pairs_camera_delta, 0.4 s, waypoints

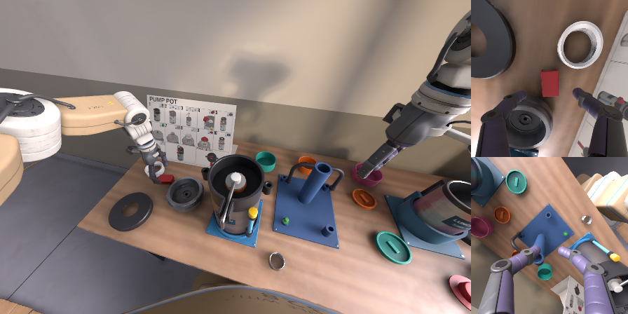R 292 26 340, 0 68 73, -87 36 -34, 28, tips 0 -23 146, 0 22 147. L -309 64 660, 0 68 73, 1 -73 68, 76, tips 0 47 146, 0 -46 147. Base. Camera 594, 0 -68 -73

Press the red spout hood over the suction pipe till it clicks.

R: position x=-1 y=+0 z=+0 grip=+1 thumb thumb_x=+0 thumb_y=+1 thumb_z=+0 index index_x=+0 index_y=-1 index_z=+0 | L: position x=+0 y=+3 z=+3 grip=-4 thumb thumb_x=+0 thumb_y=-6 thumb_z=+0 index index_x=+0 index_y=+5 index_z=+0 | base forward=+0 left=+0 turn_left=+0.0
